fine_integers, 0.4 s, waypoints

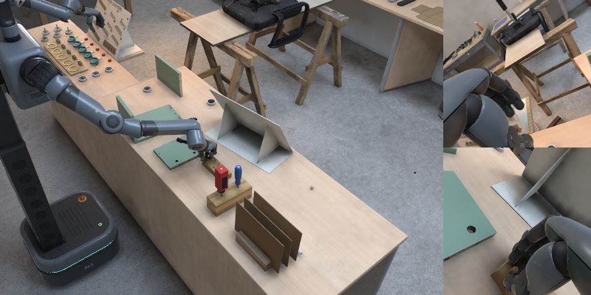R 599 -516 47, -1 0 -100, 93 38 -1, 18, tips 17 30 123, 25 64 124, 6 64 124, -13 40 67. L 555 422 339, 11 3 -99, -96 -26 -11, 36, tips 17 -21 124, 26 -73 125, 6 -73 124, -15 -74 121. Base. Camera -251 -1741 1466, 45 59 -67, 80 -61 1
59893,-51577,4706,-17442,-25994,61,1758,1657,2980,12347,2504,6384,12446,560,6392,12436,-1308,4003,6712,55462,42181,33863,-24252,18508,-1030,3612,1670,-2063,12360,2594,-7343,12491,560,-7307,12447,-1498,-7378,12136,0,0,0

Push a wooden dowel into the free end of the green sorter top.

59905,-51584,4677,-17442,-25994,70,1759,1688,2996,12316,2497,6410,12454,560,6404,12487,-1310,4003,6723,55476,42175,33864,-24255,18515,-1028,3612,1670,-2063,12360,2594,-7342,12491,560,-7307,12447,-1498,-7378,12136,-1,0,0
